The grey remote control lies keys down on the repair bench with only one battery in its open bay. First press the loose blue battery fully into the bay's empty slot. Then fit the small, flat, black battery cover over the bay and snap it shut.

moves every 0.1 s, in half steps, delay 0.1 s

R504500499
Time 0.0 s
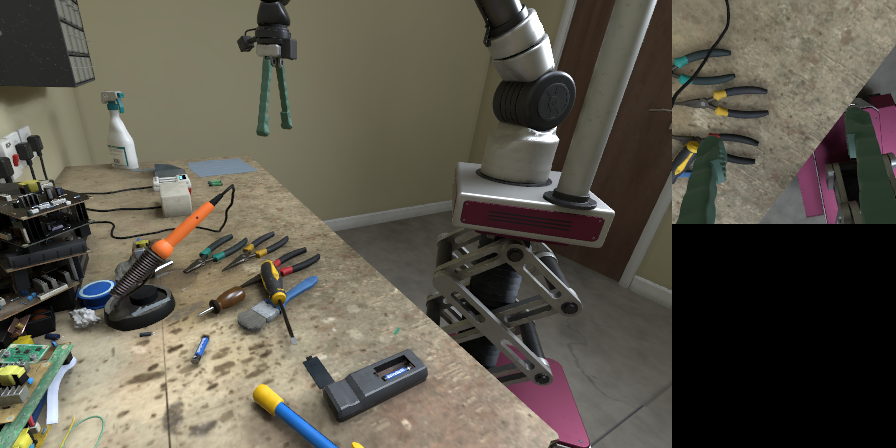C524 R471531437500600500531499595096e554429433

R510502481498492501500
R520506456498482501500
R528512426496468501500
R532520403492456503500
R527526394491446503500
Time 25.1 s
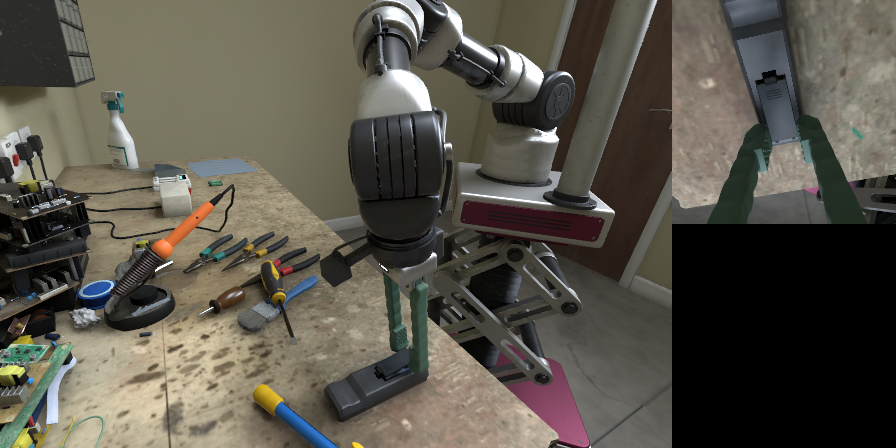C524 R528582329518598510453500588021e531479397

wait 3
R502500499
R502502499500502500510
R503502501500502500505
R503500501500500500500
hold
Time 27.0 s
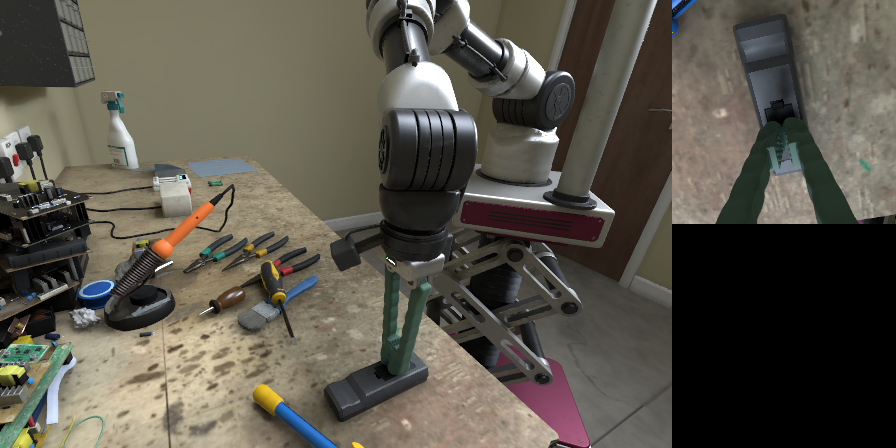C524 R523583326500600500453500588000e533472398

R502520499
R502526499
R502530499
R502530499
hold
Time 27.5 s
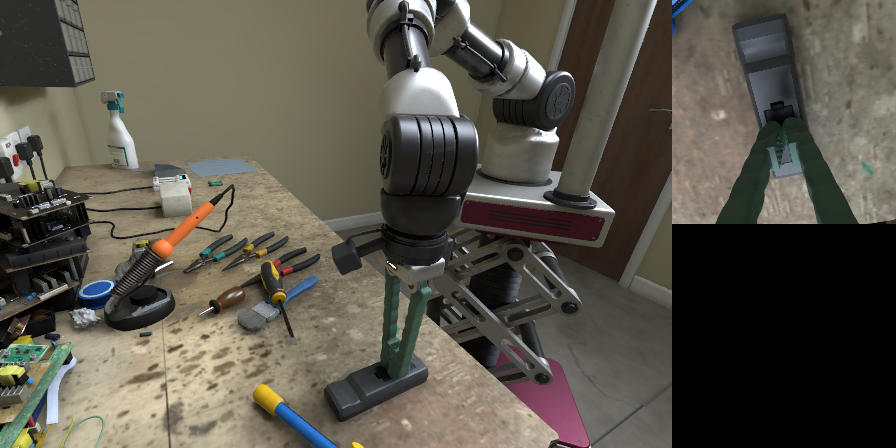C524 R523584326500600500453500588000e533472398

hold
R502534499
R502536499
R502538499
R502540499
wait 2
R502524499e489518506
R502510499
R503496501
R504484500
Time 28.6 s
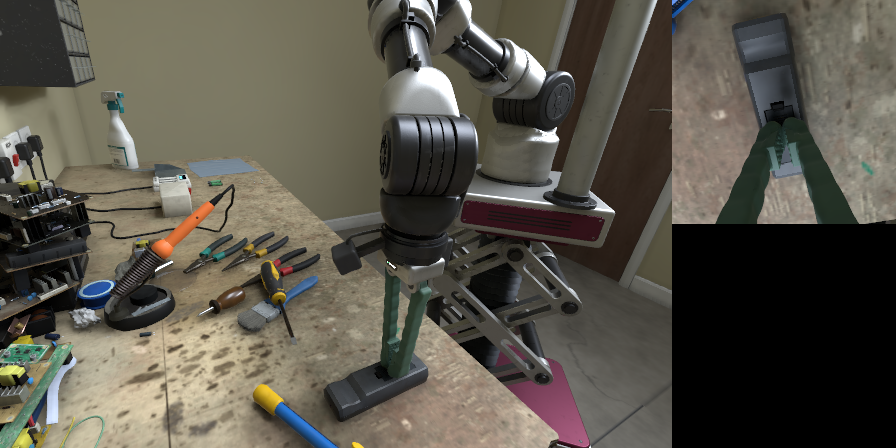C524 R523583326500600500453500588000e534471398

R504484500
hold
hold
hold
R504476500
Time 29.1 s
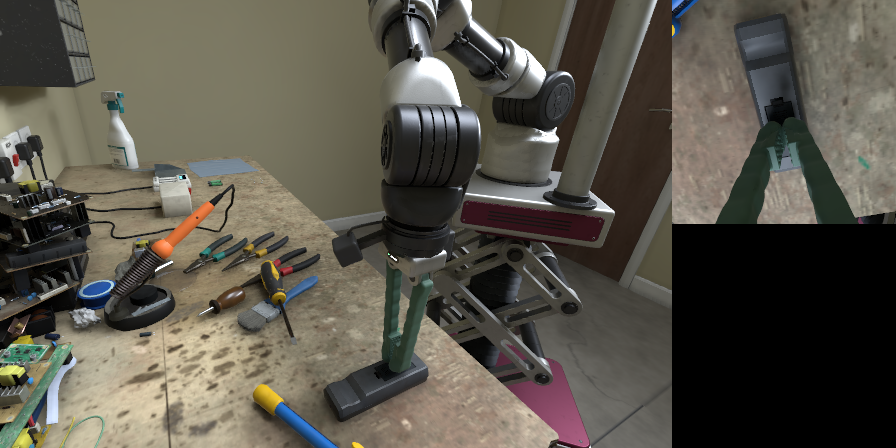C524 R523581327500600500453500588000e534470398

R505452502500500500540
R510432511500500500540
R517426517500500500540
R522438524500500500540
R522456526500500500540
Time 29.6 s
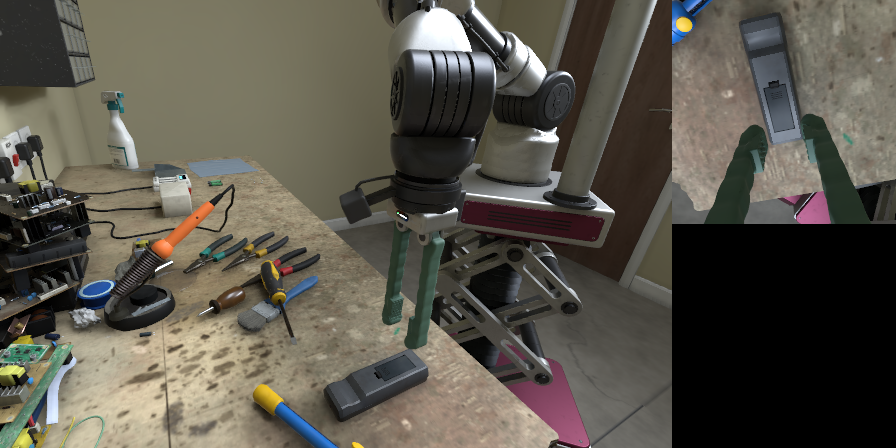C524 R526566329500600500453500588046e537458405

R514480516502500499540
hold
R504500499
hold
hold
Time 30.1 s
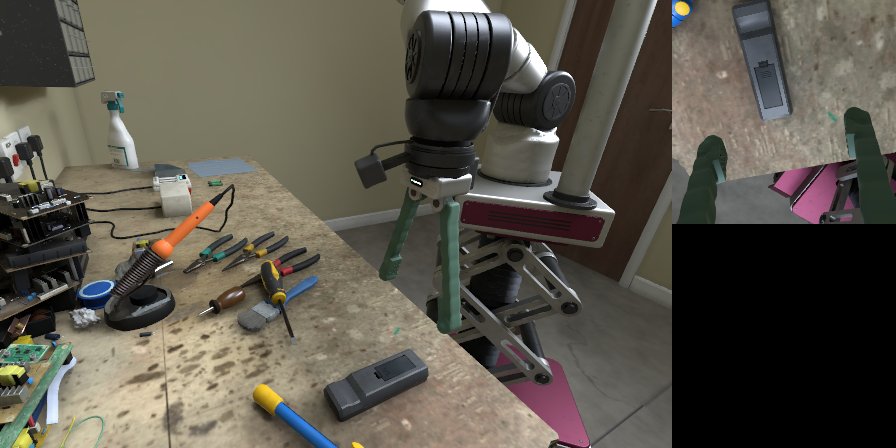C524 R528562332500600500453500588095e537456407

R502500499
hold
hold
hold
hold
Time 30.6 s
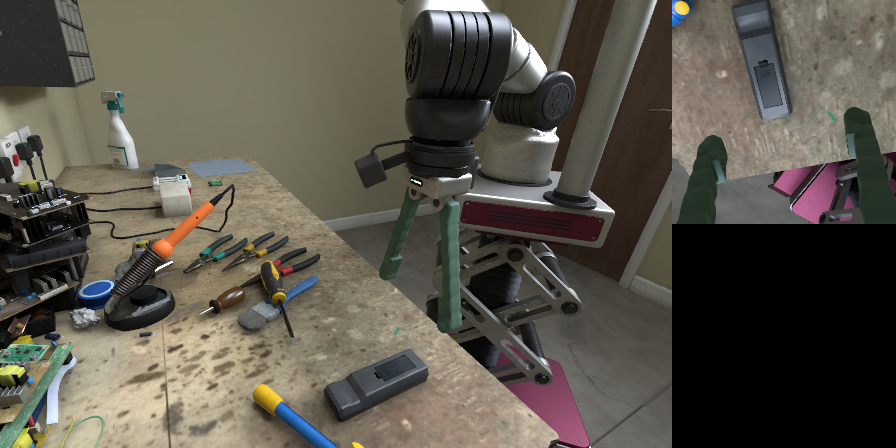C524 R528562333500600500453500588095e537456407

hold
hold
hold
hold
hold
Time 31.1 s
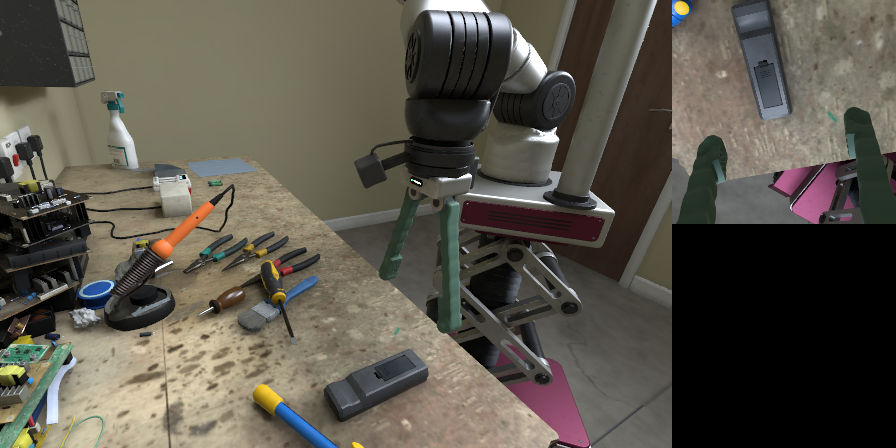C524 R528562333500600500453500588095e537456407

done
